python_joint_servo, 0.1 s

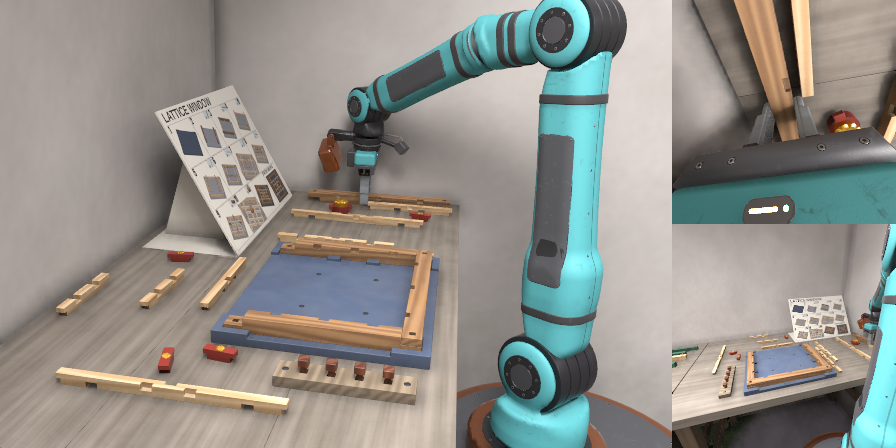R joints 50 -1 116 -2 63 -45, 419 -436 818, 0 -4 -100, 7 100 -4, 28. Camera 398 1089 1264, 5 -95 -32, -100 -7 4
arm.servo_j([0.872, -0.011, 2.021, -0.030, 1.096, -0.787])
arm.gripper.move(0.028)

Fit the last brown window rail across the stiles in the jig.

arm.servo_j([0.872, -0.015, 2.012, -0.030, 1.110, -0.787])
arm.gripper.move(0.018)
